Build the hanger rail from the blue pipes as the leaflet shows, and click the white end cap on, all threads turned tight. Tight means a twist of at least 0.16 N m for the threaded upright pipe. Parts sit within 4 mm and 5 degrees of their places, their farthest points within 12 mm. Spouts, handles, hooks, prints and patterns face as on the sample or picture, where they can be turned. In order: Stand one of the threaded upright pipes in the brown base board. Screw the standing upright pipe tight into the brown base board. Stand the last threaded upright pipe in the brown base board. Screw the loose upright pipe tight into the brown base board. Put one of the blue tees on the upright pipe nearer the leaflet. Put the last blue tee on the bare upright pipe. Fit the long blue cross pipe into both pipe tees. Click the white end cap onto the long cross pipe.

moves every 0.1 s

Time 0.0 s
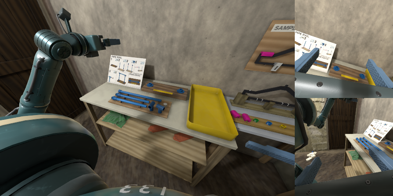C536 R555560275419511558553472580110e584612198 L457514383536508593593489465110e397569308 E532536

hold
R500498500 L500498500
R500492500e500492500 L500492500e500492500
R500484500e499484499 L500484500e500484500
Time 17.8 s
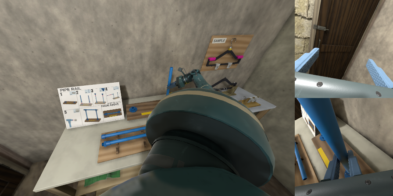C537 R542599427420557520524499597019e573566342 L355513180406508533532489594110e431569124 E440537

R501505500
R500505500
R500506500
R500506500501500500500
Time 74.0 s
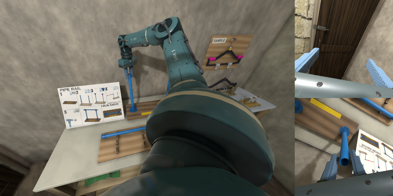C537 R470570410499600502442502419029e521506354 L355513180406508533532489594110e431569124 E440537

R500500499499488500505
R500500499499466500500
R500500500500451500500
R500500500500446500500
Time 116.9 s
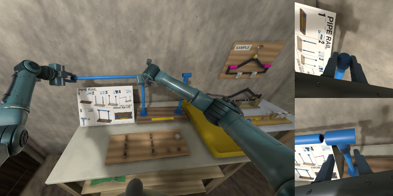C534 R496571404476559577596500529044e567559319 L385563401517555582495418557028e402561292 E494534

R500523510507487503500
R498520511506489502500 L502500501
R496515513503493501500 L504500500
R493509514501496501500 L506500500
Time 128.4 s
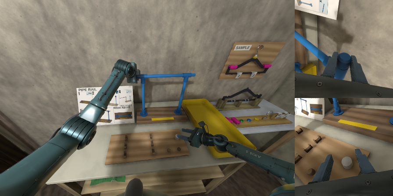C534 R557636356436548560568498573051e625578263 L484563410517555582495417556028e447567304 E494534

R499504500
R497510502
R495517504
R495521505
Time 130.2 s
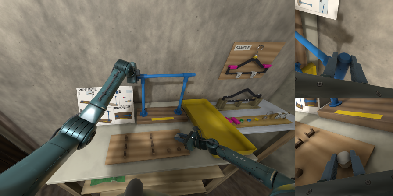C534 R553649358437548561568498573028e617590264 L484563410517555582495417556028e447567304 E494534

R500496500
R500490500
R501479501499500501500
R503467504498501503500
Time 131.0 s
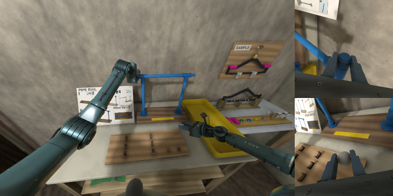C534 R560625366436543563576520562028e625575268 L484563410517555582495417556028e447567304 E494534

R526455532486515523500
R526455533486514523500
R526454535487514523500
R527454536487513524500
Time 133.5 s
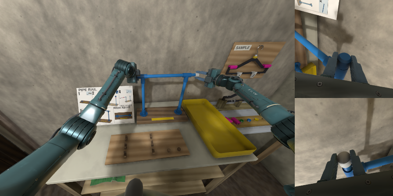C534 R588561419447508584502600491028e611560298 L484563410517555582495417556028e447567304 E494534

R493500499
R496500500
R498500500
hold
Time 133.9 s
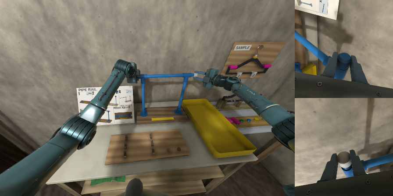C534 R585561419447508584502600491028e612560298 L484563410517555582495417556028e447567304 E494534

hold
R499500500
R497500500
R493500500500499500500 L502500500
R491501500500498501500 L503499500
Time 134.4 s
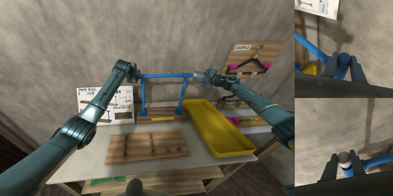C534 R584561419447508584502600491028e611560298 L484563410517555582495417556028e447567304 E494534

R489500500500498501500 L506499500500501499500
R486501499500497500500 L510498500501502498500
R481501499500496500500 L514498499501503498500
R477501499500495501500 L517497499501504498500
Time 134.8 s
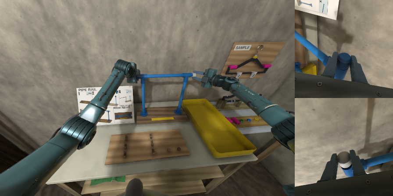C534 R583561419447508584501600491028e611560298 L484563410517555582495417556028e447567304 E494534

R475501499 L519497499
R474501499499494500500 L520497499501504497500
hold
hold
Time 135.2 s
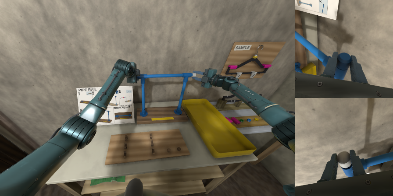C534 R583561419447508584501600491028e612560298 L484563410517555582495417556028e447567304 E494534

R476501500500494501500 L518497499
R478501500500495501500 L515498499501503498500
R483501500500496500500 L510498499
R489500500500497500500 L505499499500501499500
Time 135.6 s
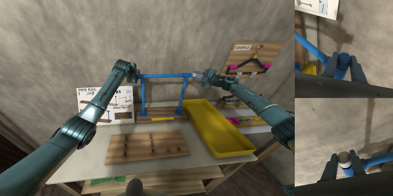C534 R583561419447508584501600491028e611560298 L484563410517555582495417556028e446567304 E494534

R495500500500498500500 L502500500
R501499500500500500500 L501500500
R504499500 L500500500
R505500500
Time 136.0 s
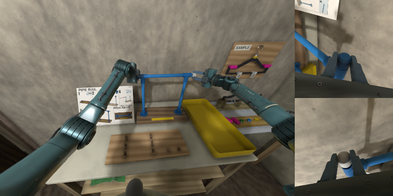C534 R583561419447508584502600491028e611560298 L484563410517555582495417556028e446567304 E494534

R504500500500501500500
hold
hold
L498499500500500500500
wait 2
R502500500
R501500500 L499500500
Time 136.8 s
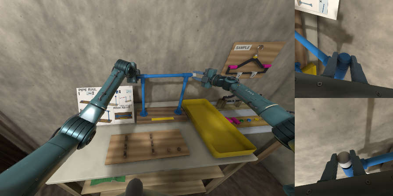C534 R583561419447508584502600491028e612560298 L484563410517555582495417556028e446567304 E494534

R500500500500500500500
R498500500500500500516 L499500500500500500516
hold
hold
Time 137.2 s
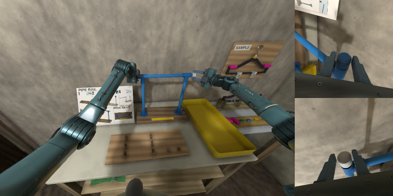C534 R583561419447508584502600491042e612560298 L484563410517555582495417556041e446567304 E494534

hold
R501500499500500500506 L500500500500500500506
R502499497 L500498497
R505499494 L499496493
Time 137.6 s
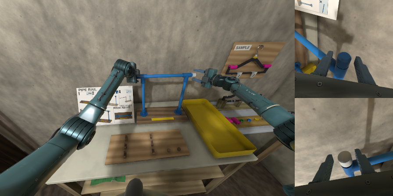C534 R583560418447508584502600491050e612560297 L484563409518555582495417556050e446567304 E494534

R510499487 L497492487
R514499481 L495489481
R516497473 L495486473e493513495
R517498466 L496486466
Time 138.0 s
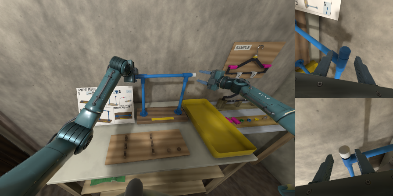C534 R589559409447508585502600491050e619559289 L482558400518555582495417556050e443571302 E494534

R515498460 L497488461
R512498459 L499491459
R508499468 L500494468
R505499479 L500497480
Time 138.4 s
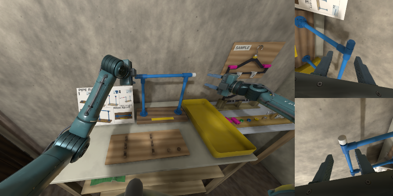C534 R594559395447508585502600491050e629556274 L482554386518554582495417556050e440578300 E494534

R502500491 L500499492
hold
hold
hold
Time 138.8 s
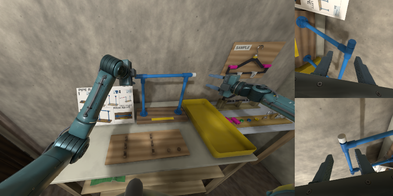C534 R594559392447508584502600491050e630555271 L482554383517555582495417556050e439578299 E494534

hold
hold
hold
hold
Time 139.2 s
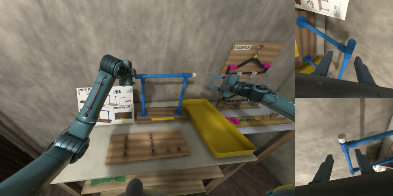C534 R594559392447508584502600491050e630555271 L482554383517555582495417556050e439578299 E494534

done
